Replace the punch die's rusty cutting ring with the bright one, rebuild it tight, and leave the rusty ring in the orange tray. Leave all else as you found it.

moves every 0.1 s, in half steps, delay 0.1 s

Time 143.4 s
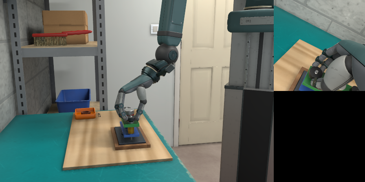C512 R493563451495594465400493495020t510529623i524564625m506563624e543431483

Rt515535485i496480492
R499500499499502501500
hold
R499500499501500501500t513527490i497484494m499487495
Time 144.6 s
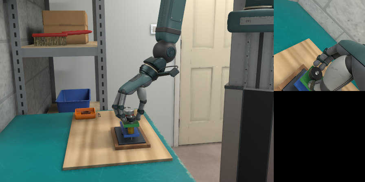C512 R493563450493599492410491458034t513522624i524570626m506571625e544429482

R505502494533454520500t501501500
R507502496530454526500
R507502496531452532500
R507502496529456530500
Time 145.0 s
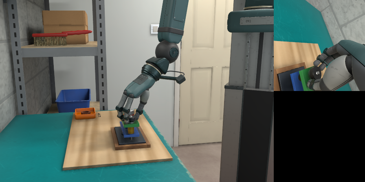C512 R493563450474596512432491427033t515523624i524571626m506570625e545429480

R504502498517474516500
R503500500506492505500
R500500500
hold
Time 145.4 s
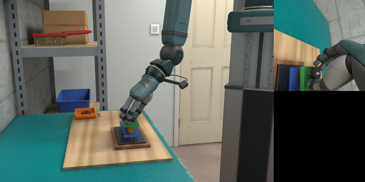C512 R494563450461591517446493416033t515523624i524571626m506570625e546430478

R500500500t500505500i500494500m500495500
hold
Rt500505500i500494500m500495500
Rt500499500i500494500m500495500
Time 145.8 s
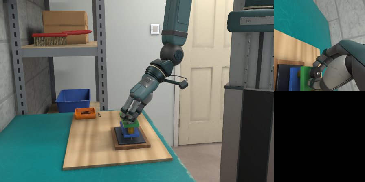C512 R494563450462591517446493416025t515525625i524565626m506566626e546430478

Rt501507499i499496499m500497499
Rt502522493i498490496m500491496
R501500501t504536486i497484494m499485493
Rt505539483i497481493m499483492
R500500500499502499500m499482491
R499498499494510492500i497480493
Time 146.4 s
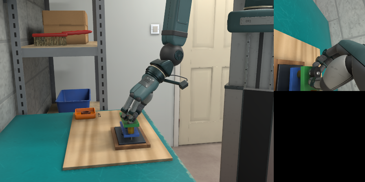C512 R494563450462591517445493416021t514528624i524564625m506564625e546430478

R497498500488520483500
R496498502484526482500
R496498502483526484500
R494498503483526484500
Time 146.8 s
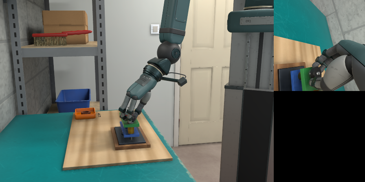C512 R494563450475596513433492426021t511528624i524563625m506564625e545429480

R496498504484526485500t510538483i497482493
R496496504483526486500
R496498504483528486500
R497498503481528488500
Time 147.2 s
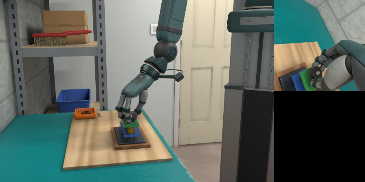C512 R493563450488599504419492442019t510529624i526562625m506564625e545429481

R497498503481526491500t513537483
R497498503481526491500
R499498504480528492500
R499498504479528494500t515537483m499482492
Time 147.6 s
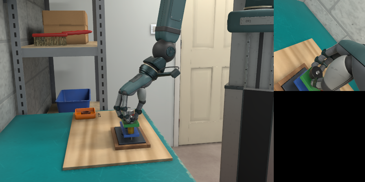C512 R493563450495600493409492458019t509529624i526562625m506564625e544429482

R499498504479528494500t516537483i495481492
R499500504479526494500
R499500504479524496500
R499498501486516498500
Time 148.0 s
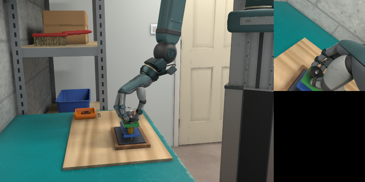C512 R493563451497598478403492478019t511529624i527563626m505564624e543430483

Ri494479491m500484493
hold
hold
R498498496509490503500t508520494i496489496m500491497
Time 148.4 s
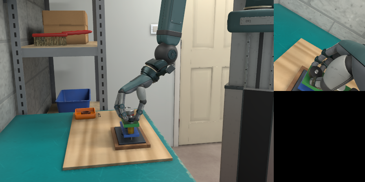C512 R493563451497596473401493485019t512529624i526563626m505563624e543430483

R500498494517480505500t500501500i501500500m500499500
R500498494519476507500t500498500i501502500m500502500
R501498493523472508500t499497500i501504500m500504500
R503498491537450519500t501495499i500507499m500508500
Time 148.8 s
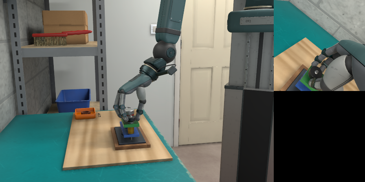C512 R493563451497599484405492471024t513526624i527565626m505565624e544429483

R505500491550430531500t502496500i498506500m501508501
R510502493555422541500t502498500i497503500m501504501
R511504494549428544500t502500500m501499500
R507502496529456530500t501501500m500498500
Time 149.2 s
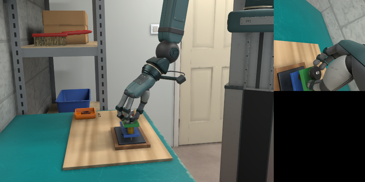C512 R494563450467593515440492420034t514522624i524571626m506572625e546429479

hold
R500500500501498501500i500499500
R500500500
hold
Rt500504500i500494500m501496500
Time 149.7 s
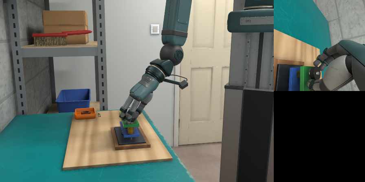C512 R494563450462591517446493416033t515523624i524570626m506571625e546430478

hold
Rt500504500i500494500m500495500
Rt500499500i500499500m500495500
Rt500499500i499498499m499500500
Rt501514497i498492498m500495498
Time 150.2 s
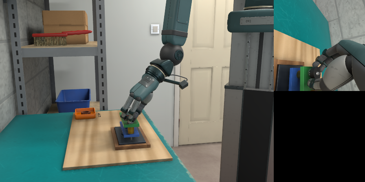C512 R494563450462591517446493416027t515524624i524566626m506566626e546430478

Rt503528491i498485495m499489495
Rt504533488i498482494m499485493
Ri497482493
Rt503532487i496481493m500484493
R499500499499502499500
R497498500494510492500
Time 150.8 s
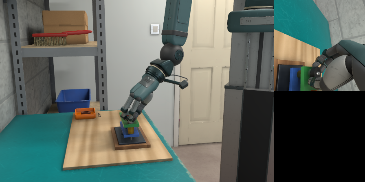C512 R494563450462591517446493416022t515528624i524564625m505564625e546430478

R496498502487520485500
R496498502484524482500t503533486i498480493
R496498502484526482500t505535485m499483493
R494498503483526484500t506536484
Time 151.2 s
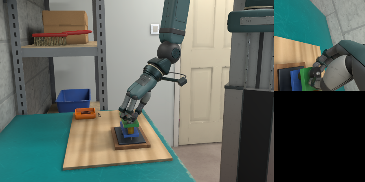C512 R494563450475596513433493426021t512528624i524563625m507564625e545429480

R494498503483526486500
R494498503483526486500t509536484m499483492
R496498504483526486500
R496498504481526488500
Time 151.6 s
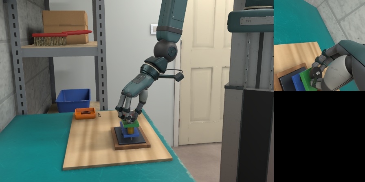C512 R494563450486599505420492440020t510528624i525562625m507565625e545429481

R496498504480528489500t512536484
R497498506480528489500
R497500506480526492500t515536484
R497500506480526492500
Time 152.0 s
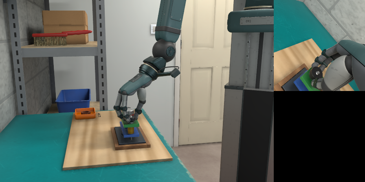C512 R493563450495600493409492459019t508529623i525561625m507565624e544429482

R497500506479528494500t516535484i495481492
R497500506477528495500
R499500504480524495500t517535484
R499500504487514496500
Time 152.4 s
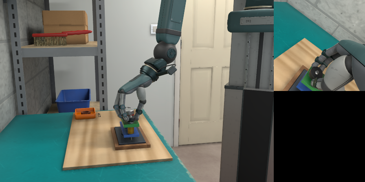C512 R493563451497597476402492481020t509529623i525562626m507564624e543430483

R499500501494506500500
hold
hold
R499498499509490503500t513528490i496484494m499488496
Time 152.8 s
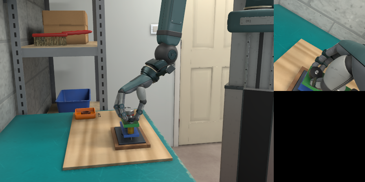C512 R493563451497596472401492485020t511528623i525563626m506564624e543430483

R500498497519480504500t505510498i499494498m500496499
R498498496520476505500t499499500i500501500m500501500
R500498494523472508500t499497500i500503500m501503500
R504500493536452517500t499496499i500505500m500505500
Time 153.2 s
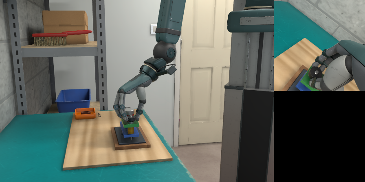C512 R493563451497599484405492470024t511526624i525564626m506565624e544429482

R505500491550432528500t502496500i499507500m500507501
R507502493554424539500t503498501i499505500
R511504494548428545500t503500501i499502500m500501501
R508502497529456530500
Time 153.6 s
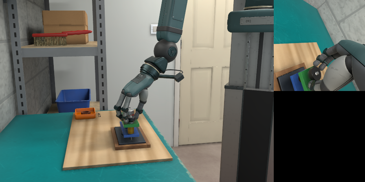C512 R493563450478597510429491430034t513522624i524571626m506571625e545429480

Rt501501500
R500500500501498501500
hold
hold
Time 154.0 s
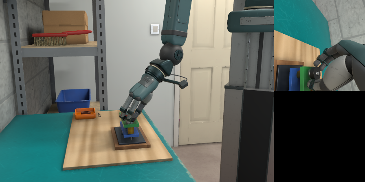C512 R494563450462591517445493417033t514523624i524571626m506570625e546430478

Rt501505500i500493500m500495500
hold
Rt501505500i500493499m500495500
Rt500499500i500497499m500495500
Rt501507499i499494499m500497499
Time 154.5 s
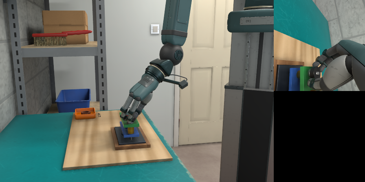C512 R493563450462591517445493417025t515524625i524565626m506565626e546430478

Rt502522493i498488496m500491496
Rt504536486i497482494m499486493
Rt505539483i497480492m499484492
Rt505535486i497480493
Rt504528490i498483494m500488495
R500498500499502499500t505531488i498482494m500487494
R500498500494510492500t506534486i497480493m499485494
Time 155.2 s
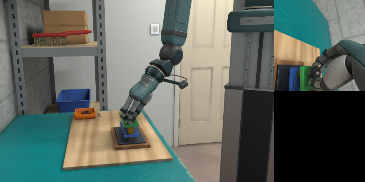C512 R493563450463591517444493417022t514527624i525564626m507564625e546430479

R497498500490518485500t506538483i496479492m499483492
R497498500485522483500
R497498500485524483500t508538483
R496498502484524485500
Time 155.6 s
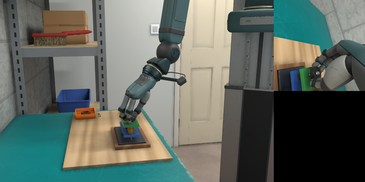C512 R493563450474596513433492426021t511528624i525563626m507564625e545429479

R497498503484524485500
R497498503483526486500
R496498504484526488500t512538483
R496498504484524488500
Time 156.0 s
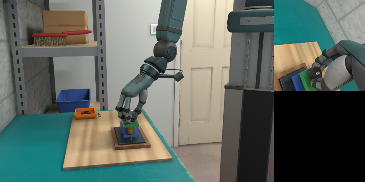C512 R493563450487599505420492441020t509528624i525562625m507564625e545429480

R497498503483524489500
R499498504481526491500
R497500506481526491500t516538483m498482492
R497500506483524492500
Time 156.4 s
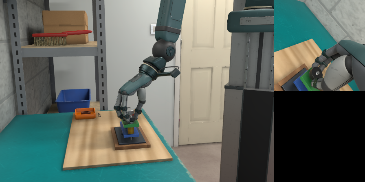C512 R493563450495600492409492460019t507529623i525561625m507564625e544429482

R499498504481524493500t518537483
R499500504479526494500
R499500504480524495500t519537483i495481492
R499498504489514498500
